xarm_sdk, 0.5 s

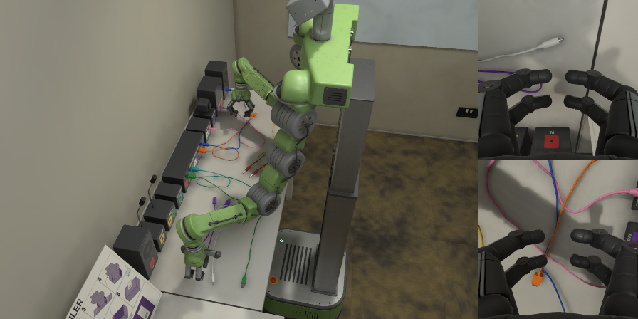R 407 -353 933, 0 23 -97, 100 9 2, 29, tips 18 -22 131, 18 22 131, -18 23 131, -18 -23 131. L 350 526 925, 0 0 -100, 0 100 0, 14, tips 19 15 130, 18 -15 130, -18 -16 130, -18 15 130. Base. Camera -31 1261 2249, 20 -69 -70, -97 -24 -4
right.set_servo_cartesian([407.1, -353.0, 932.5, 178.8, -13.1, 95.6])
right.set_gripper_position(194)
right.move_thumb(18.3, -22.5, 130.8)
right.move_index(18.4, 22.3, 130.8)
right.move_middle(-18.4, 22.7, 130.6)
right.move_ring(-18.4, -22.7, 130.7)
left.set_servo_cartesian([349.6, 526.1, 924.5, -179.8, 0.2, -179.8])
left.set_gripper_position(97)
left.move_thumb(18.5, 15.2, 130.4)
left.move_index(18.4, -15.2, 130.4)
left.move_middle(-18.4, -15.5, 130.4)
left.move_ring(-18.4, 15.4, 130.5)
base.move(0.0, 0.0, 0.0)

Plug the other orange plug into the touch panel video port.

right.set_servo_cartesian([378.2, -433.6, 890.5, 180.0, -14.1, 71.1])
right.move_thumb(18.3, -22.8, 130.8)
right.move_index(18.4, 22.5, 130.8)
right.move_middle(-18.4, 22.9, 131.0)
right.move_ring(-18.4, -22.8, 130.6)
left.set_servo_cartesian([349.7, 525.9, 924.6, -179.8, 0.2, -179.8])
left.set_gripper_position(96)
left.move_thumb(18.5, 15.1, 130.4)
left.move_index(18.4, -15.8, 130.6)
left.move_middle(-18.4, -15.3, 130.3)
left.move_ring(-18.4, 16.0, 130.6)
base.move(0.1, 0.0, 0.0)
